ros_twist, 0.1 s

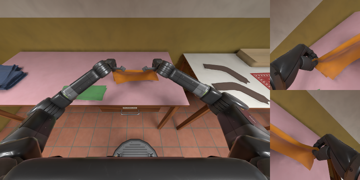R 606 -140 966, 37 0 -93, 93 0 37, 0, tips 15 45 122, 20 56 125, 4 54 124, -13 49 122, -27 52 109. L 607 152 965, 36 0 -93, -93 0 -36, 0, tips 15 -43 122, 21 -56 126, 3 -52 125, -12 -47 122, -28 -49 110. Base. Head 0 52. Camera 77 0 1411, 60 0 -80, 0 -100 0

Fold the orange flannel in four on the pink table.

right_twist: {linear: {x: 0.000, y: 0.000, z: 0.000}, angular: {x: 0.00, y: 0.00, z: 0.00}}
right_gripper: {position: 0.000}
right_thumb: {thumb_x: 0.000, thumb_y: 0.000, thumb_z: 0.000}
right_index: {index_x: 0.000, index_y: 0.000, index_z: 0.000}
right_middle: {middle_x: 0.000, middle_y: 0.000, middle_z: 0.000}
right_ring: {ring_x: 0.000, ring_y: 0.000, ring_z: 0.000}
right_little: {little_x: 0.000, little_y: 0.000, little_z: 0.000}
left_twist: {linear: {x: 0.000, y: 0.000, z: 0.000}, angular: {x: 0.00, y: 0.00, z: 0.00}}
left_gripper: {position: 0.000}
left_thumb: {thumb_x: 0.000, thumb_y: 0.000, thumb_z: 0.000}
left_index: {index_x: 0.000, index_y: 0.000, index_z: 0.000}
left_middle: {middle_x: 0.000, middle_y: 0.000, middle_z: 0.000}
left_ring: {ring_x: 0.000, ring_y: 0.000, ring_z: 0.000}
left_little: {little_x: 0.000, little_y: 0.000, little_z: 0.000}
cmd_vel: {linear: {x: 0.000, y: 0.000}, angular: {z: 0.00}}
head: {pan: 0.00, tilt: 0.00}
